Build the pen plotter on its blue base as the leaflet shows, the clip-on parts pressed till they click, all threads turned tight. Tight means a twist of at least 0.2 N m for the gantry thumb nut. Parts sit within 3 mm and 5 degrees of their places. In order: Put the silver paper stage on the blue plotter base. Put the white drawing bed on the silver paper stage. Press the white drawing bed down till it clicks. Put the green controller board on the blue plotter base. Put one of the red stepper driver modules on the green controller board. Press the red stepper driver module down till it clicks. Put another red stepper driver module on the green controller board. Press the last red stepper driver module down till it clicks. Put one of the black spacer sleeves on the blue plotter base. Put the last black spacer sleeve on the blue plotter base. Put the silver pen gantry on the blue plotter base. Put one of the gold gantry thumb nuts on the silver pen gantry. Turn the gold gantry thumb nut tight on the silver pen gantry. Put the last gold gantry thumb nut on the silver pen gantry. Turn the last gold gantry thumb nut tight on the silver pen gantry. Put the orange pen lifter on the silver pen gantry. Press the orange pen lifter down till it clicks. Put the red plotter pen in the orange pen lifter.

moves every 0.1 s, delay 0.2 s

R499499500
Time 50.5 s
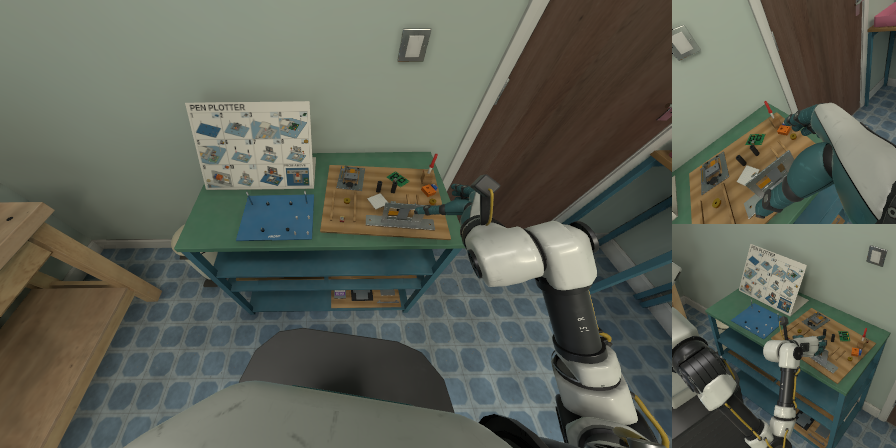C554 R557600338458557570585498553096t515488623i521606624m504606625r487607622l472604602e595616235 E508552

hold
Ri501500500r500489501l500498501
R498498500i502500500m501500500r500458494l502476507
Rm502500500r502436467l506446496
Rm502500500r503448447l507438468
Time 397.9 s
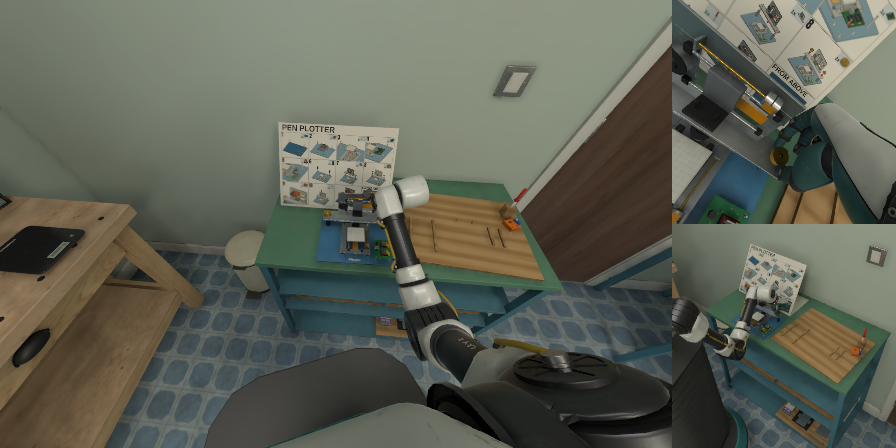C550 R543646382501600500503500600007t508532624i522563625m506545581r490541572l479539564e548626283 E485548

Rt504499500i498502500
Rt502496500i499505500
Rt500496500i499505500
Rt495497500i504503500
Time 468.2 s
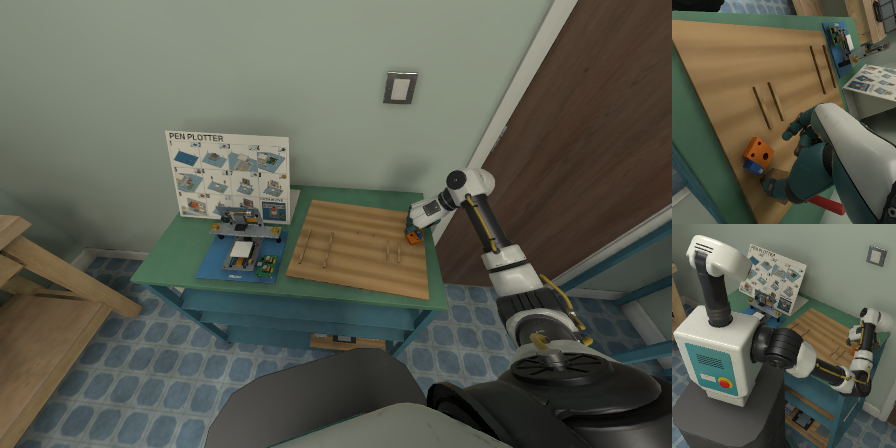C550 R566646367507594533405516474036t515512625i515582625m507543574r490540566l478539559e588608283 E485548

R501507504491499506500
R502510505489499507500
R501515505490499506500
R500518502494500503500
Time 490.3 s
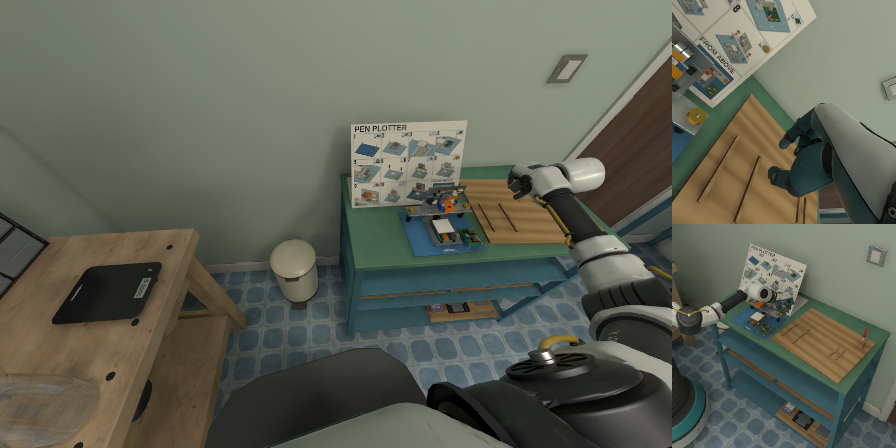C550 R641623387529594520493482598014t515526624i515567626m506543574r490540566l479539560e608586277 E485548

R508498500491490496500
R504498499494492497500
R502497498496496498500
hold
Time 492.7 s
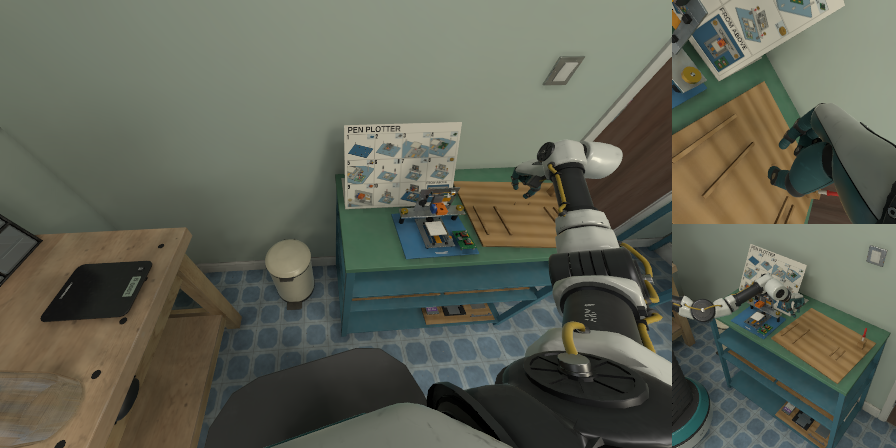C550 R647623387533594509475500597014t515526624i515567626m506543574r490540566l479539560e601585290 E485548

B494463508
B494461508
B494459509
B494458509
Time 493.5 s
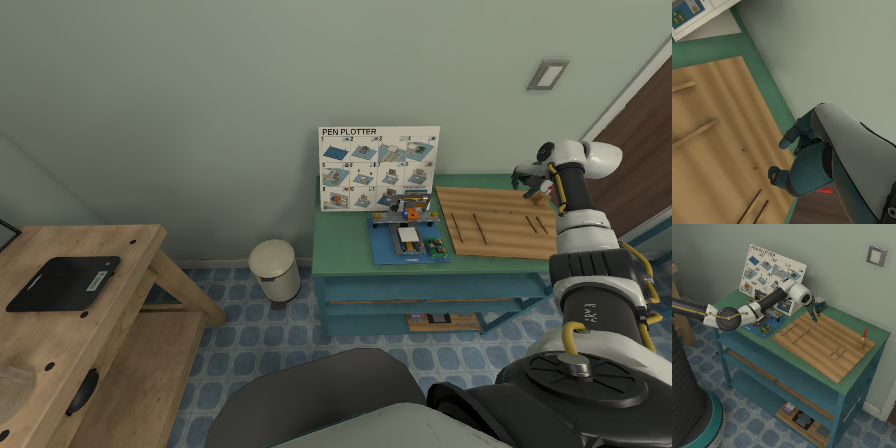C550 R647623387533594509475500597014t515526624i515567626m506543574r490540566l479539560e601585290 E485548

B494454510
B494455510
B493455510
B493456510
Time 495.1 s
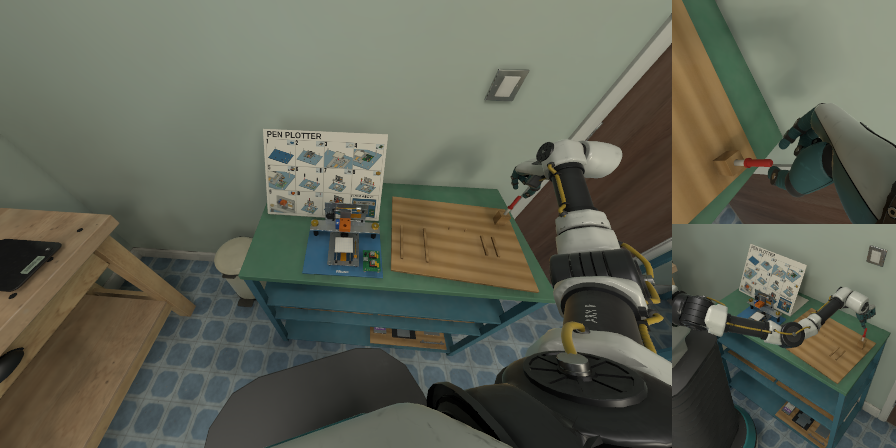C550 R646623387533594509475500597014t515526624i515567626m506543574r490540566l479539560e600585290 E485548

B499494501
hold
hold
R496506494
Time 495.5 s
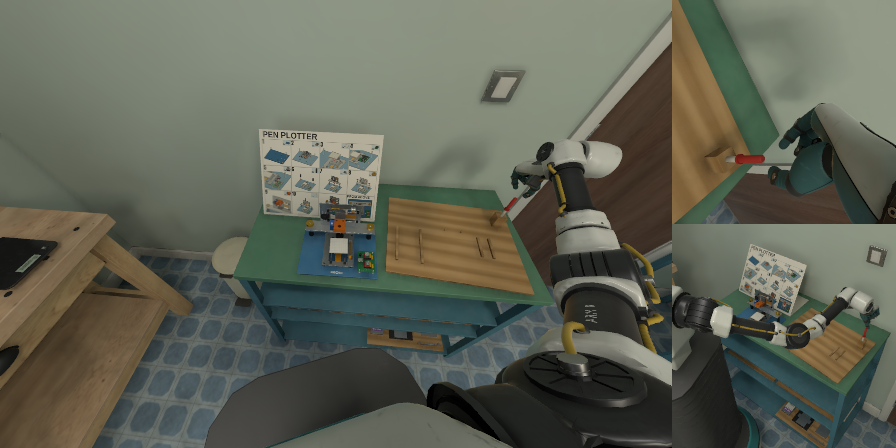C550 R646623387533594509475500597014t515526624i515567626m506543574r490540566l479539560e600585290 E485548

R495515492
R497521493
R498521497
R498518498
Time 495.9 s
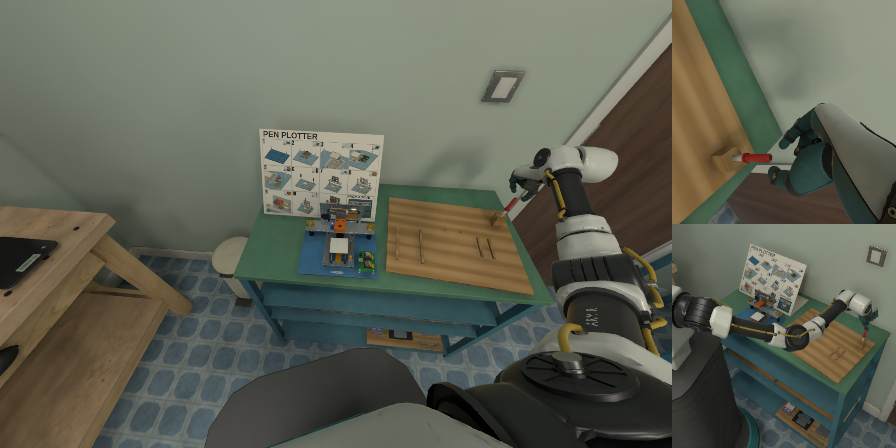C550 R646626385533594509475500597014t515526624i515567626m506543574r490540566l479539560e602586287 E485548

R498512498500500499500
R498505498
hold
hold
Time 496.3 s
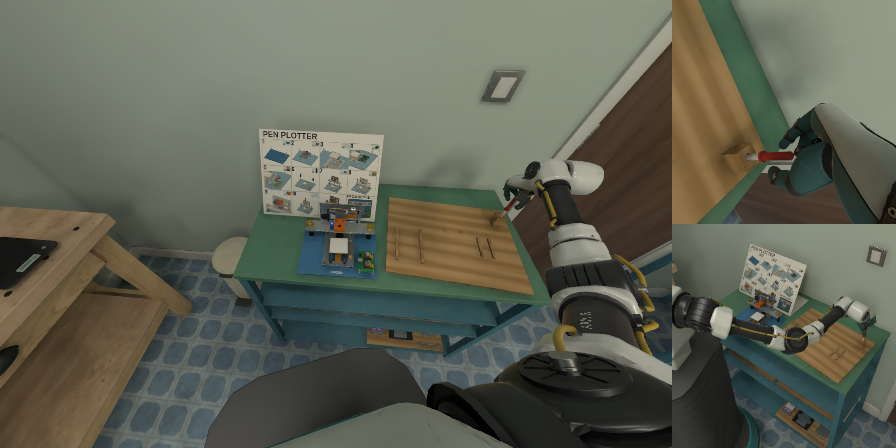C550 R645634385533594509475500597014t515526624i515567626m506543574r490540566l479539560e600589287 E485548

hold
Rt500505500i500494500
hold
Rt500505500i500494500
Rt500505500i501493500
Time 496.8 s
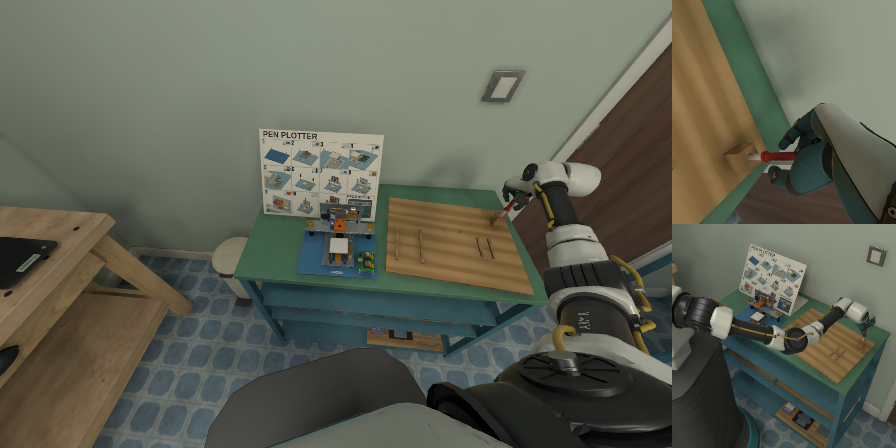C550 R645635385533594509475500597011t515528624i515564626m506543574r490540566l479539560e600590287 E485548

Rt500504500i501494500
Rt500504500i501493500
Rt500505500i501493499
Rt500504499i501495498m500500499
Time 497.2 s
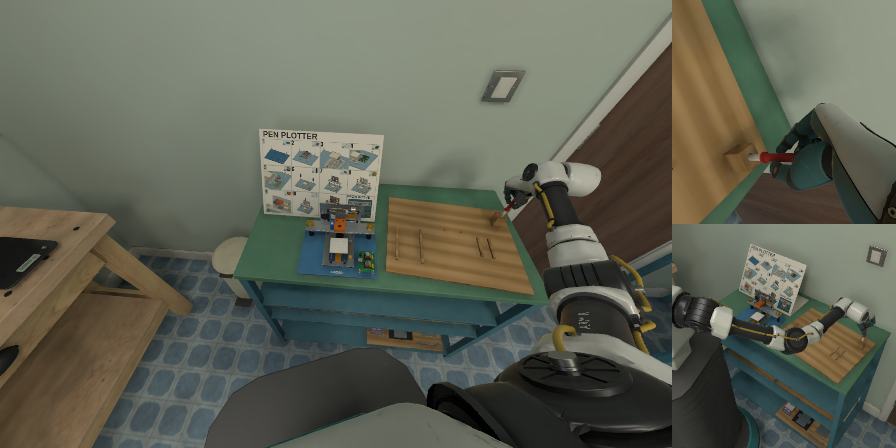C550 R645635385533594509475500597002t515533625i516557626m506543574r490540566l479539560e600590287 E485548

Rt500508497i501491496m500500497r500500497l500501498
Rt501513495i502488495l500500497
Ri502489496m500500497r500500497
Ri502489496m500500497r500500497l501500497
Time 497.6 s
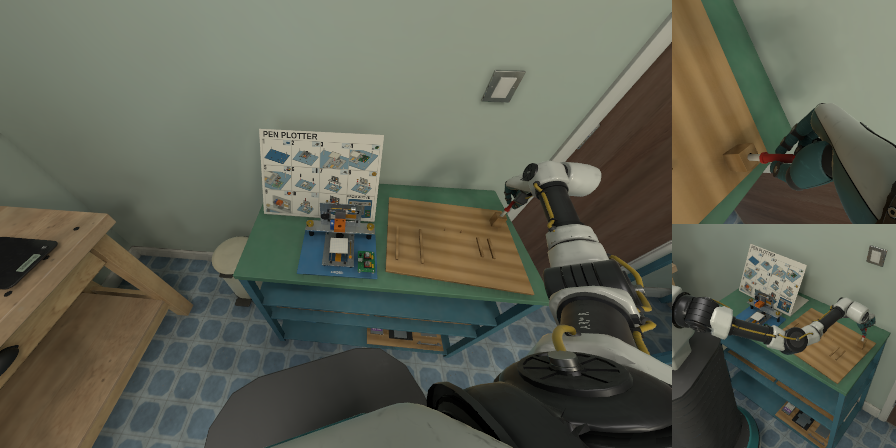C550 R645635385533594509475500597001t515534625i516555625m506543573r490540565l479539559e600590287 E485548

Rm500500497r500500497
Rm500500497l501501498
Ri502488496m500500497r500500497l500500498
R499496498
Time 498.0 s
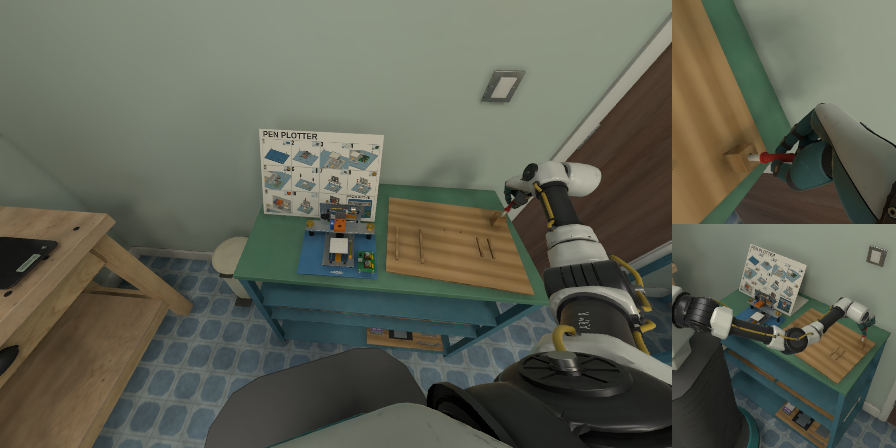C550 R645635385533594509475500597000t515535624i516555626m506544569r490540561l479539555e600590287 E485548

R499488498t502512497m500500497r500501497l500500498
R499477498
R499463498m500500497r500501498l500501498
R497452498
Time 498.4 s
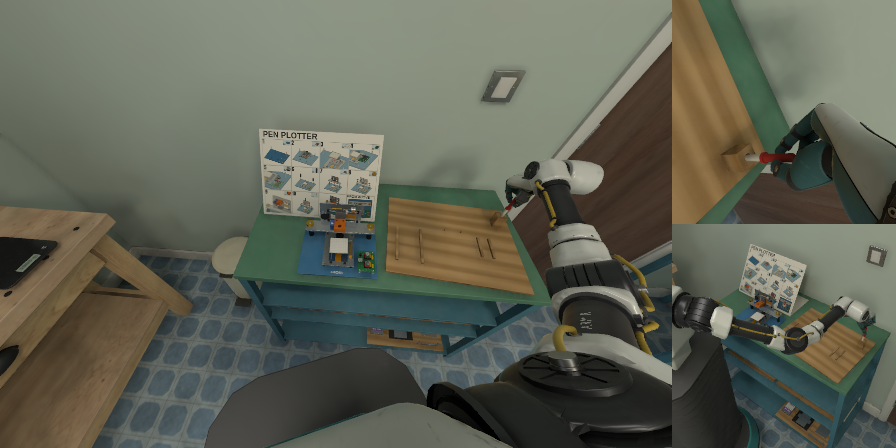C550 R645632385533594509475500597000t515534624i517555626m506544566r490541558l479540553e600589287 E485548

R490447499500498501500
R480452499499495501500t502512496m500501499r499501499l500501499
R465467500499491502500
R452483501498487502500
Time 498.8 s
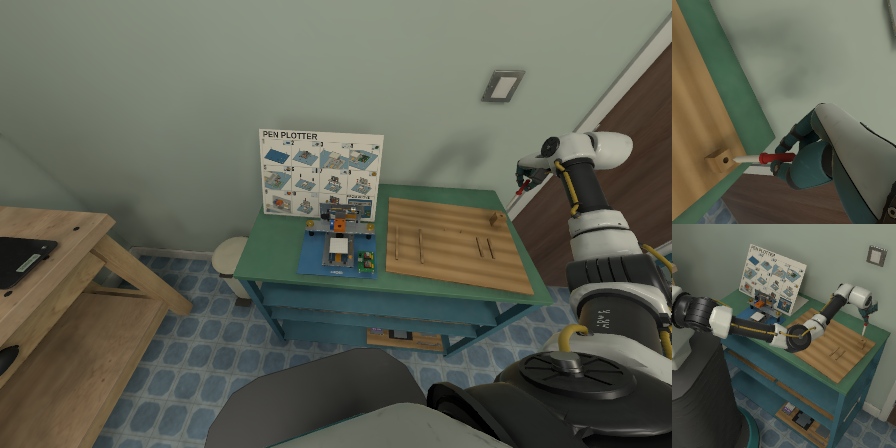C550 R643613385533594509473500596000t515535624i517555626m506544564r490541557l479540551e604583286 E485548

R447493501498486502500
R445496502498485503500
R444498502498485503500
R445498503499485502500
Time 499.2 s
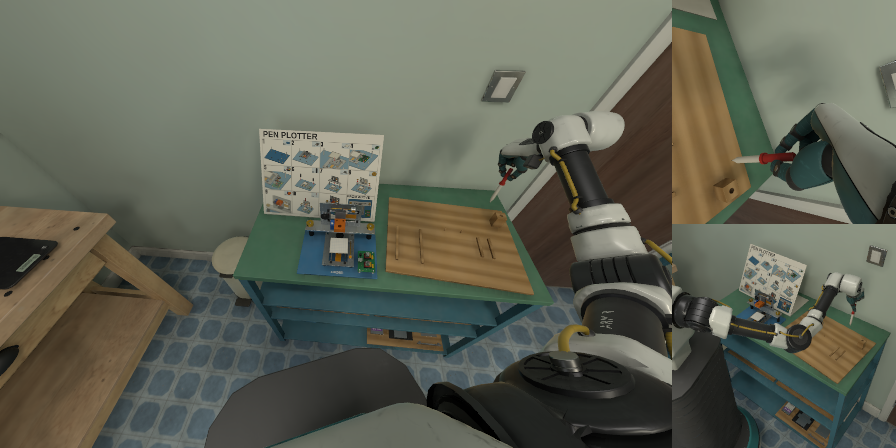C550 R623607387529595513456501590000t515535624i517555626m506545563r490542556l478541551e605582285 E485548

R446498502500485502500
R446498502499485502500
R445497502499485502500
R444497502500485502500t503512496r500501499
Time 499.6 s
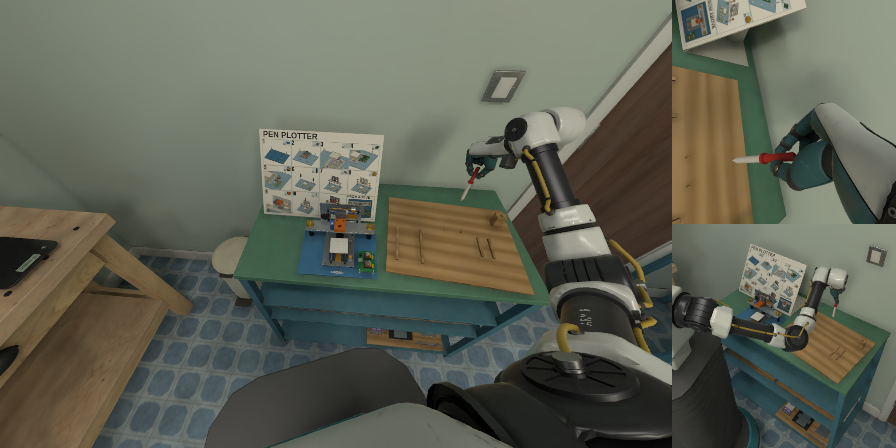C550 R600607388523596517437501577000t515535624i517555626m506545563r490542556l478541551e600588288 E485548

R446498502500485501500
R446498502500485501500
R445497502500485501500
R446497502501485501500
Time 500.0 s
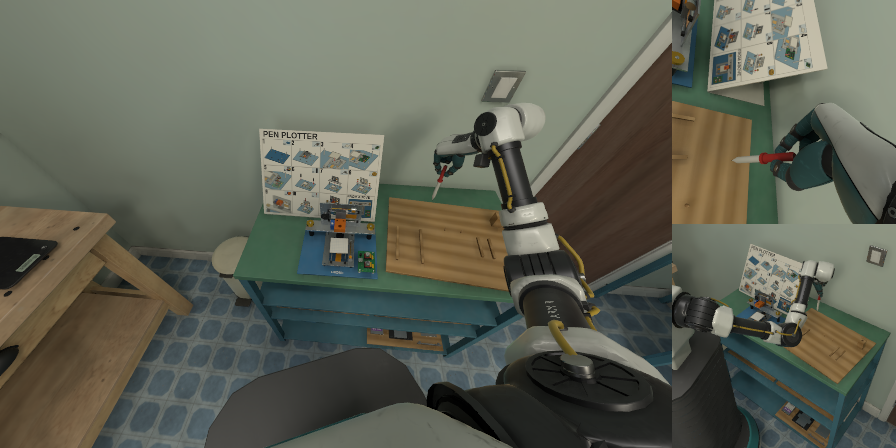C550 R577607390517596521421500561000t516535624i517555626m506545563r490543556l478541551e589595296 E485548

R445497502501485501500
R446497502501485500500
R446498502502485500500
R446498502502485500500
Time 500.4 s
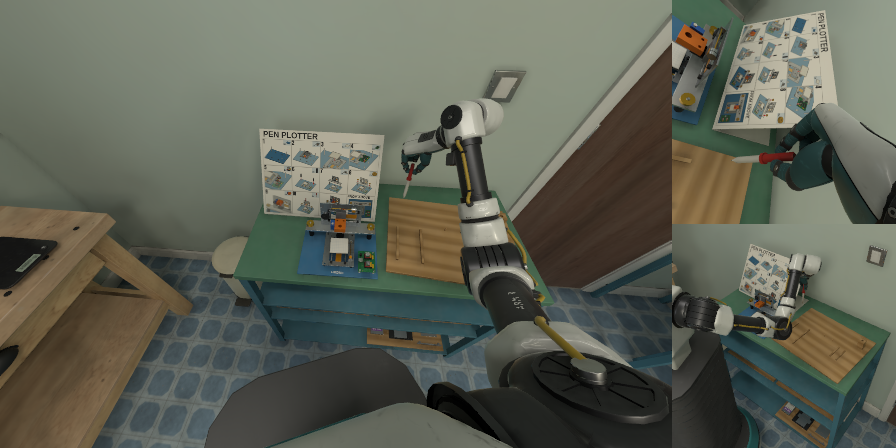C550 R553606392510596525409499542000t516535624i517555626m506545563r490543556l478541551e573600303 E485548

R446498501502486500500
R445497501502485500500
R446498502502485499500
R445497502503485499500
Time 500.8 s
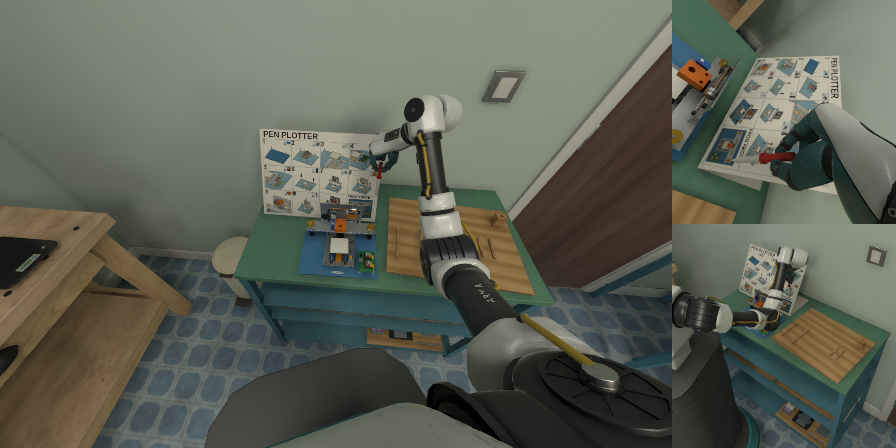C550 R531606393505596529402498522000t516535624i517555626m506545563r490543556l478541551e555601309 E485548

R448497501503486499500
R453497501503488499500
R463498501502490500500
R475498500501493500500
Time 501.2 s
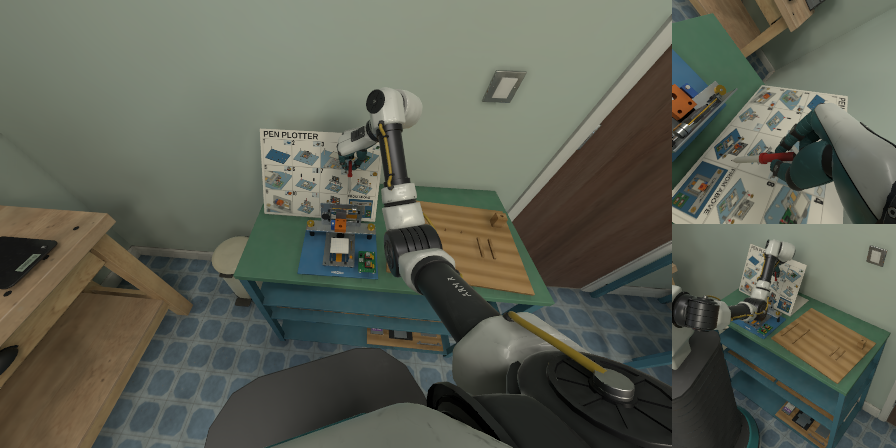C550 R508606395500594533400500500000t516535624i517555626m506545563r490543556l478541551e537598313 E485548

R488498499501497500500
Rt504511496
hold
R499498499
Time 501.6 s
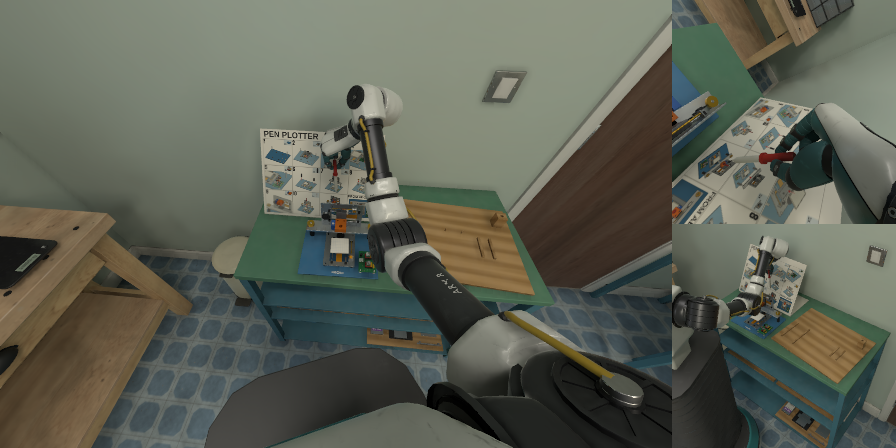C550 R499606396497594534400500492000t516535624i517555626m506545563r490543556l478541551e529594314 E485548

hold
Rt500511497 B499500500
B492504500
Rt499507498i500491497 B481511499
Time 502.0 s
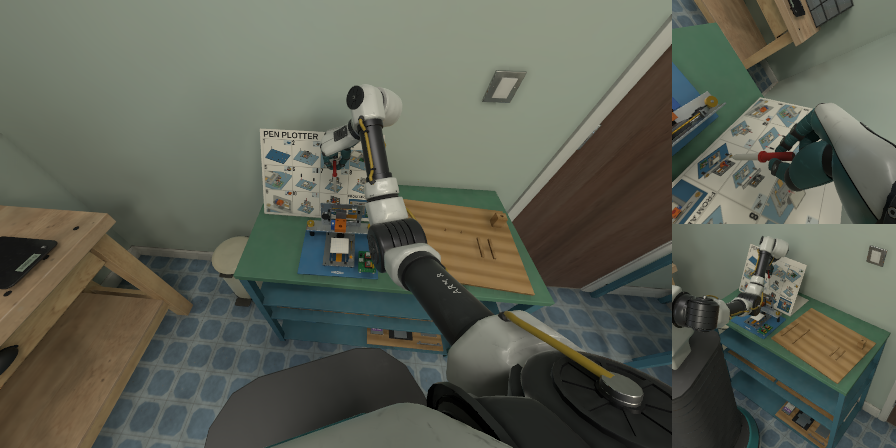C550 R499606396497594534400500492000t519535624i517555626m506545563r490543556l478541551e528595314 E485548

Rt499505499i500494498m500500501r500500501l500500501 B474516498
Rm500500502r500500502l501500502 B477514498
Rm500500503r500499503 B487508499
Ri501494498l501499502
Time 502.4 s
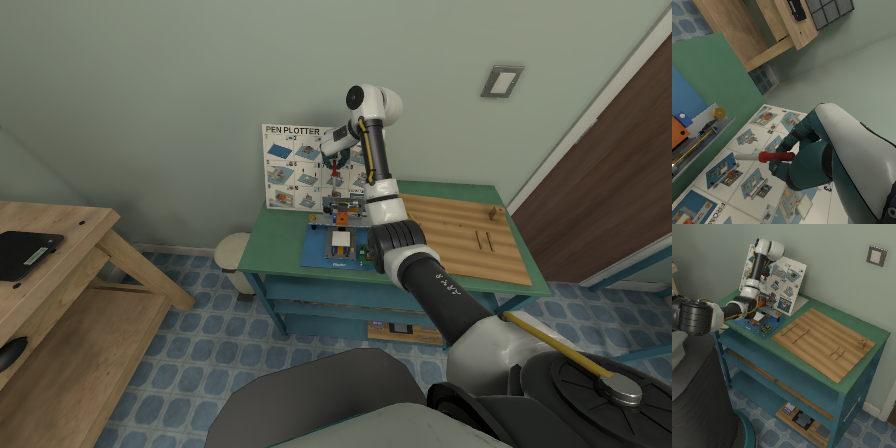C550 R499605395497594535400500492001t517534624i516556626m506545563r490543556l478541551e528595315 E485548

hold
hold
hold
hold
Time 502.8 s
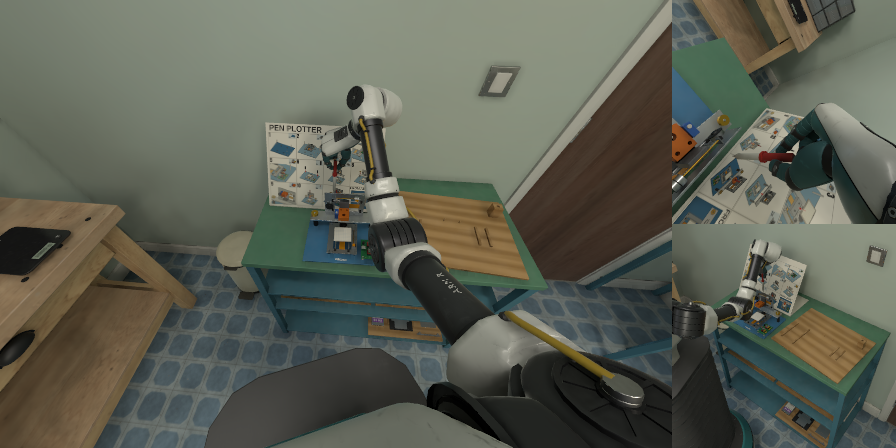C550 R499607396497594534400500492001t517534624i516556626m506545566r490542559l479540553e528594314 E485548

hold
Rt499506498m500499501r500500501
hold
hold
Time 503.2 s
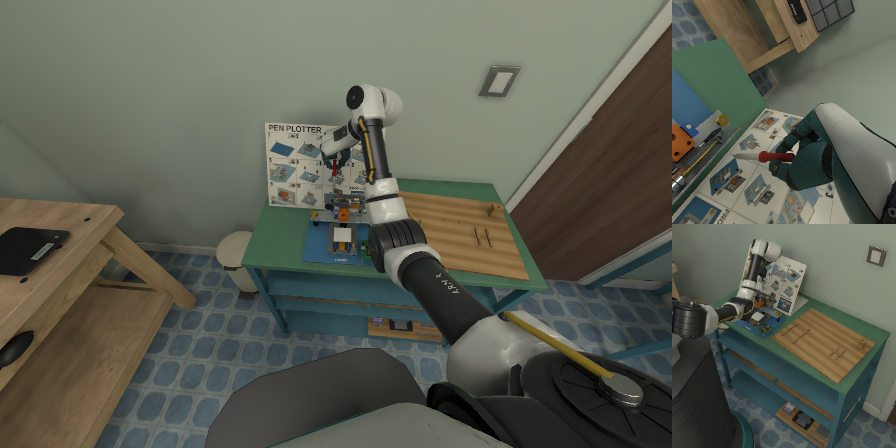C550 R499606396497594535400500492001t517534624i516556626m506545566r490542559l479540553e528595314 E485548

hold
R504494496502500500500
R508490493505500501500
R509486488510500502500
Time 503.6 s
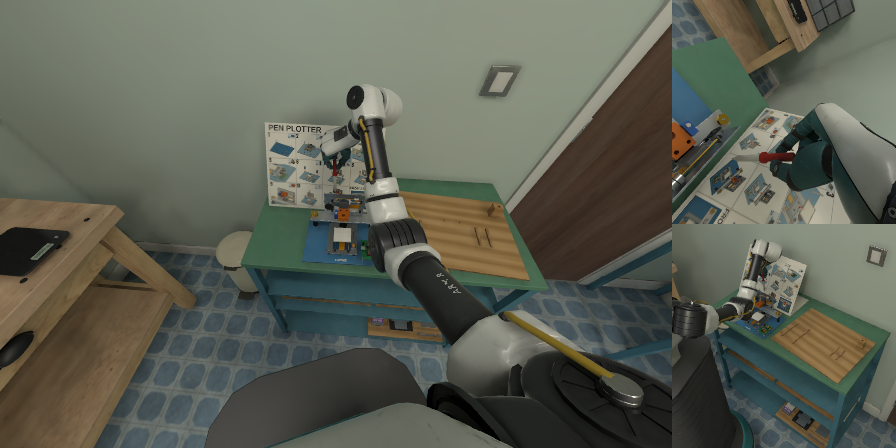C550 R499606396497594535400500492000t516534624i516556626m506544567r490541560l479540554e528594314 E485548

R508482482513499503500
R507474474512499503500t499506499i501493498
R508470468508500502500t499507498i501492497m500500499r500500499
R508483464500500500500t500508498i502490497m500501498r500501498l500501499
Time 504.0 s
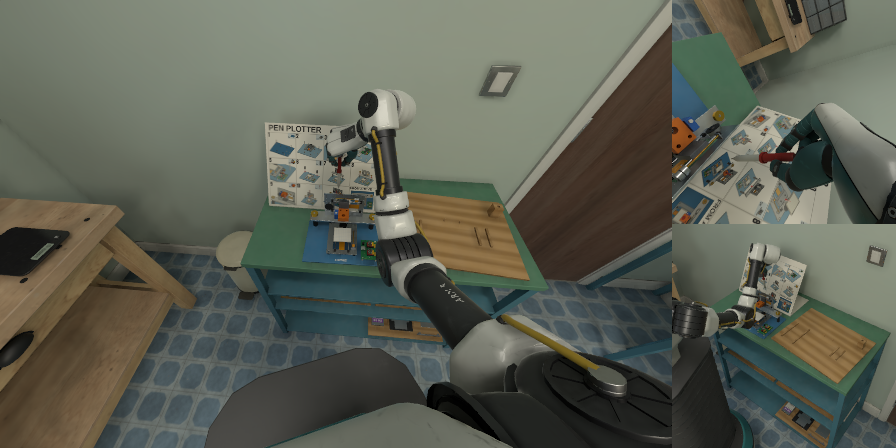C550 R503600391494587548400498491000t516534624i516556626m506544567r490541560l479540554e533601310 E485548

R507503464493500498500t501509497i502489496
R503518472488500497500t502511497i502489496m500501498r500501498l500501498
R499526481486500497500t502512496i502488495m500500498r500501498
R497525489489500498500m500500498
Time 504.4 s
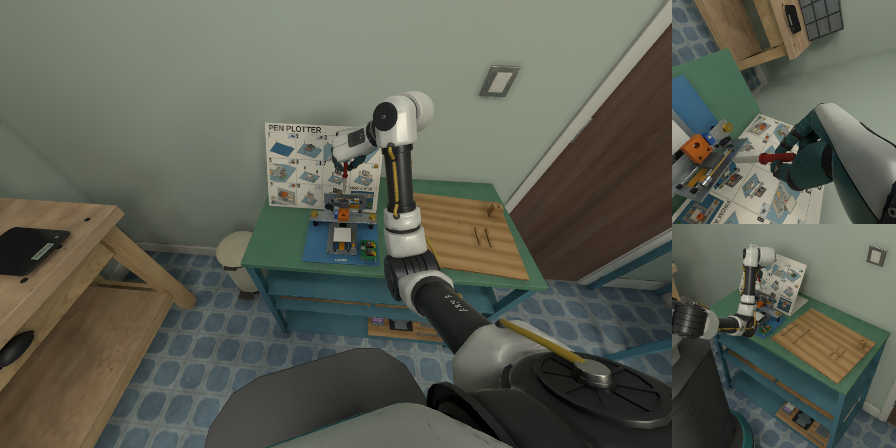C550 R506596377494588547400498492001t515534624i516555626m506545565r490542558l478541553e537608306 E485548

R498518494494500498500
R499508496
R500502497499500500500
hold
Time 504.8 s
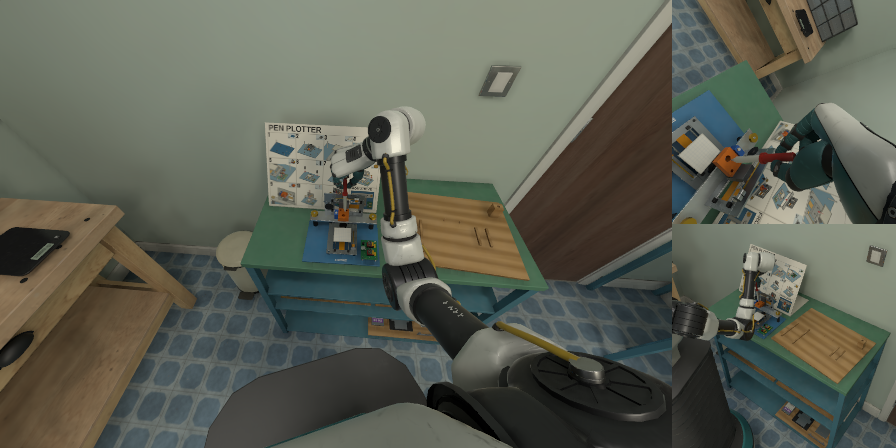C550 R506606372497594535400500492000t515535624i517555625m506545563r490543556l478542551e537611302 E485548

R499498499
R499498500
R499499501
R499502501500499501500
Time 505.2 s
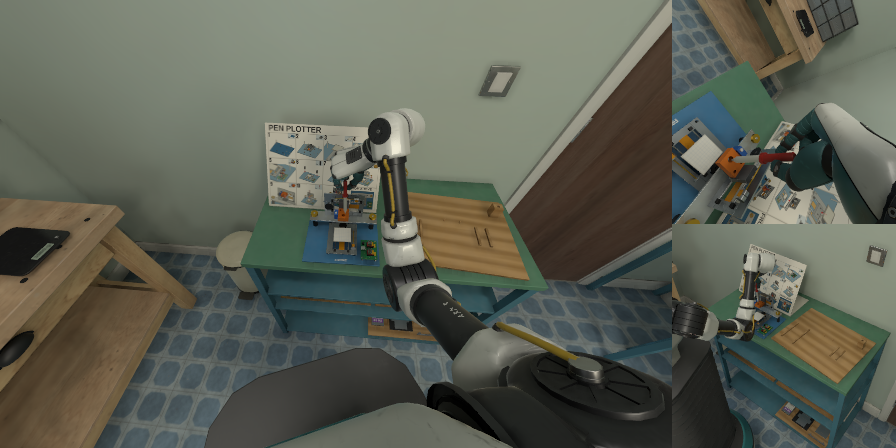C550 R506606372497594535400500492000t515535624i517555625m506545563r490543556l478542551e537612302 E485548

R499509501
R500516500
R500520498
R499522498
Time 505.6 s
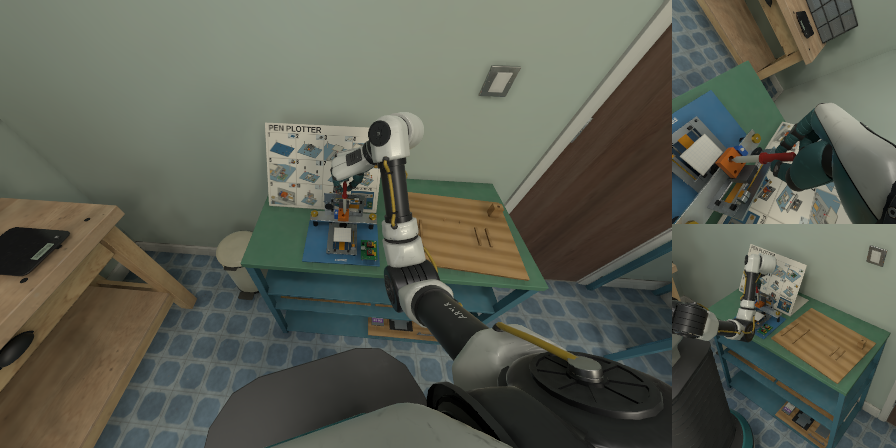C550 R506609373496594534400499491000t515535624i517555625m506545563r490543556l478542551e538612302 E485548

R499523498
R499523499
R499520499
R499515499
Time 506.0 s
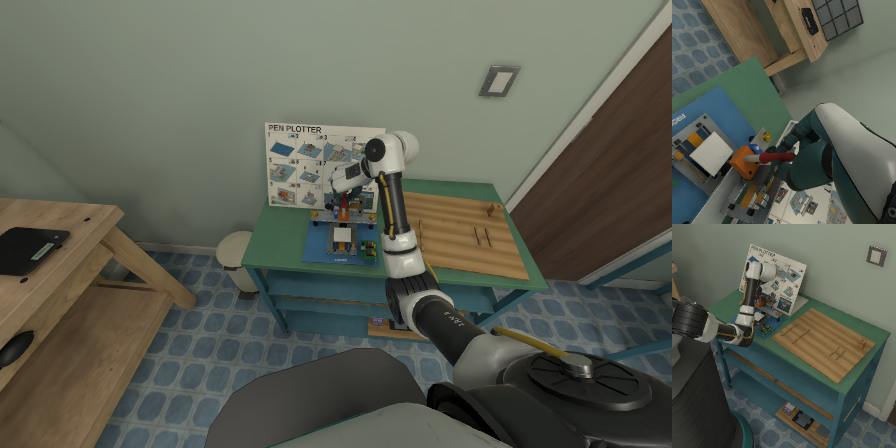C550 R506619373496594534400499491000t515535624i517555625m506545563r490543556l478542551e538616297 E485548

R499512498
R499509498
R499505499
hold
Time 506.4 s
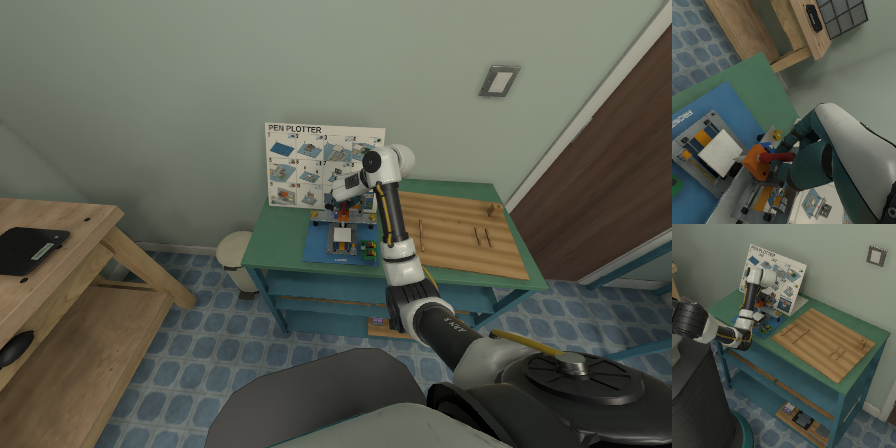C550 R506626373496594534400499491000t515535624i517555625m506545563r490543556l478542551e539619294 E485548

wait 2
Rt501506498i501494498
Rt499500500i500499500
Rt500498500i500502500
Rt500496500i499504500
Rt500491500i499512499m500500502r500499502l500499501
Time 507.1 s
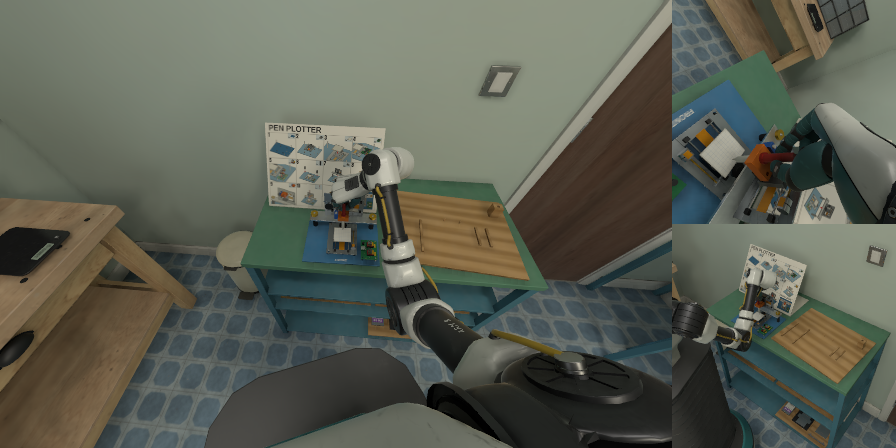C550 R506628373496594534400499491002t515534624i517556626m506545563r490543556l478542551e539619293 E485548

Rt500491500m500500504r500498504l500499504
Rt500496500i499508500m500499504l500499503
Rm500499507r500497504l501498504
Rr500498504l501499504
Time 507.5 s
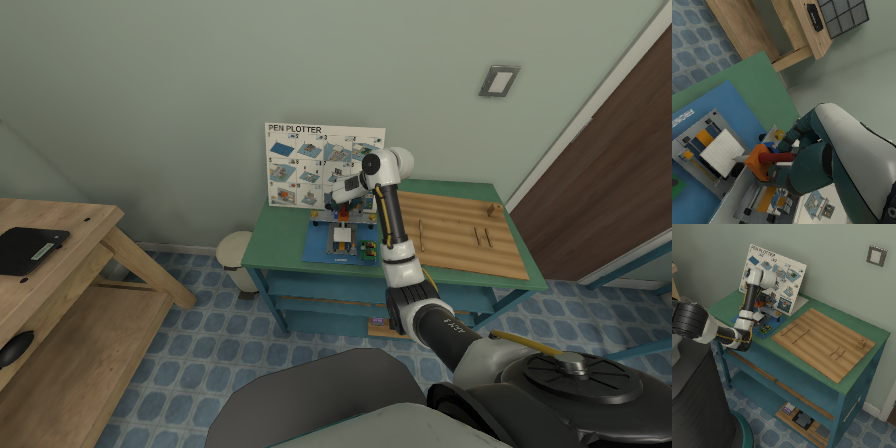C550 R506628373496594534400499491014t515526624i516565625m506545565r490542558l478541553e539619293 E485548

Rt500501500i500499500m500501504l501499504
R500494499m500500502r500500502
R500488499m500500502r500500502l500500502
R499481499
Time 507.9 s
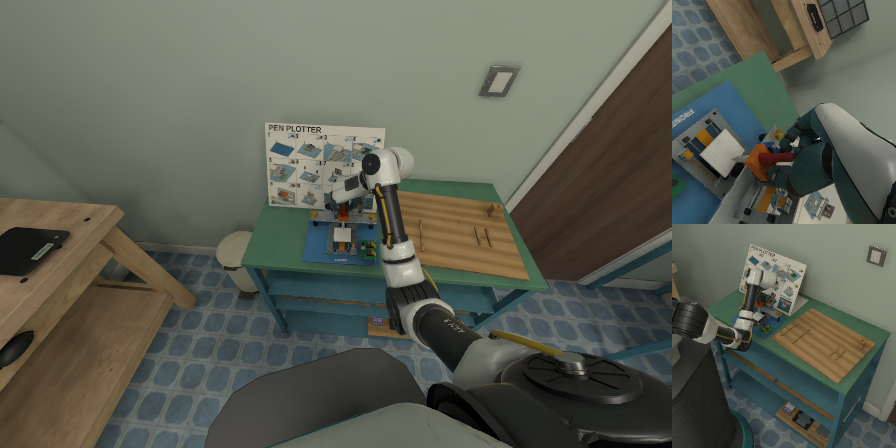C550 R506628373496594534400499491015t515526624i515568626m506544571r490539563l479539558e539619293 E485548

R499475499m500500502r500501501
R499469499r500501501
R499464499
R499465499
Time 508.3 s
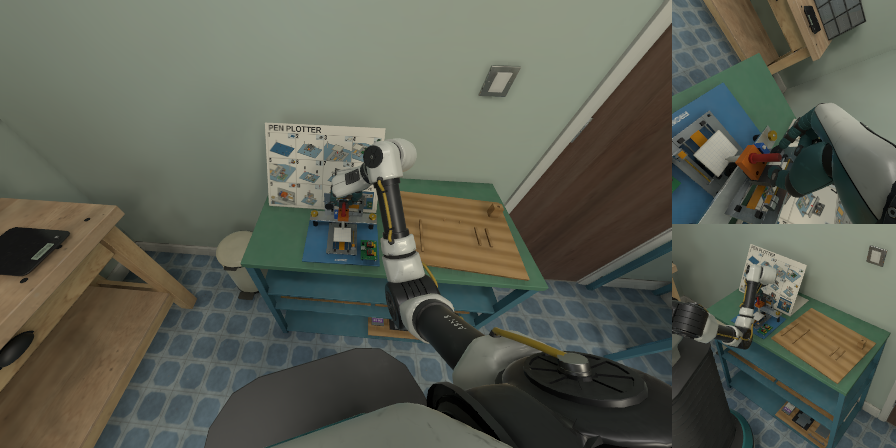C550 R506621373496594535400499491015t515526624i515568625m506544573r490539565l479539560e538617296 E485548

R500473499
R500483498
hold
R499497499
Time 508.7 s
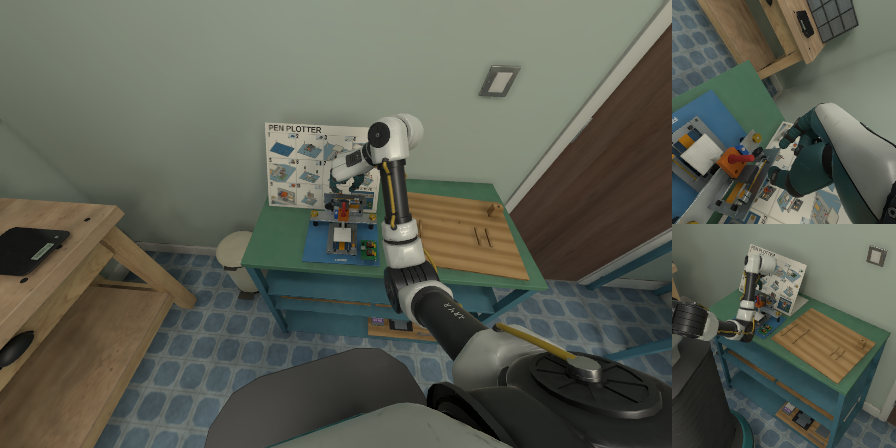C550 R506608373496594535400499491015t515526624i515567625m507544574r490540566l479539560e538612302 E485548

hold
hold
hold
hold
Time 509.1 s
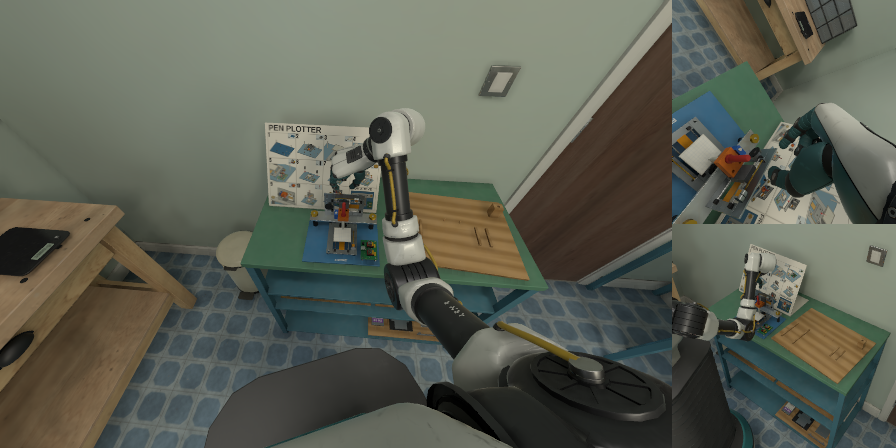C550 R506606373496594534400499491015t515526624i515567625m507544574r490540566l479539560e538611302 E485548

R499499499
hold
hold
hold
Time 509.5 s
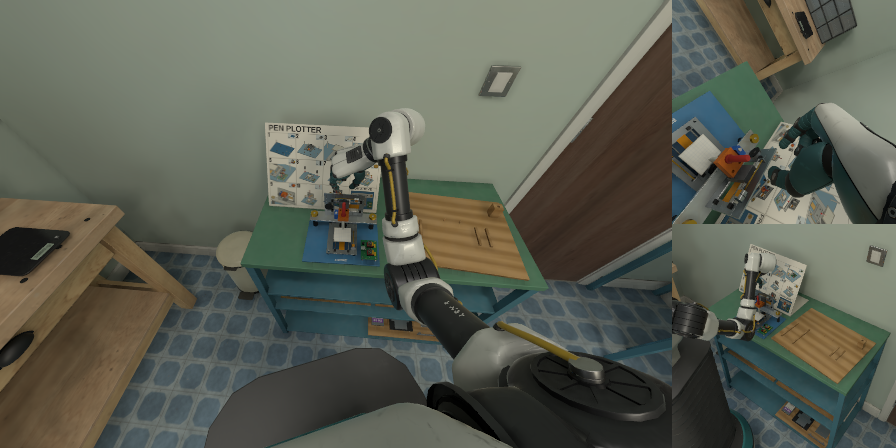C550 R506606373496594534400499491015t515526624i515567625m507544574r490540566l479539560e538611302 E485548

hold
hold
hold
hold
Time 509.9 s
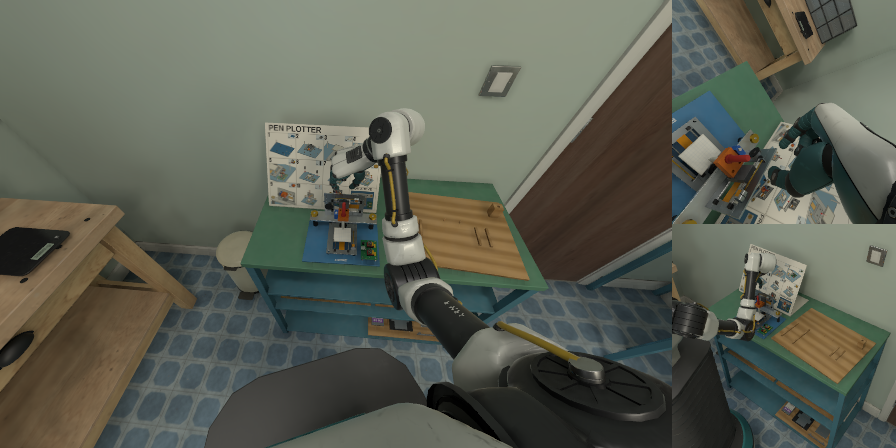C550 R506606373496594534400499491015t515526624i515567625m507544574r490540566l479539560e537611302 E485548

done
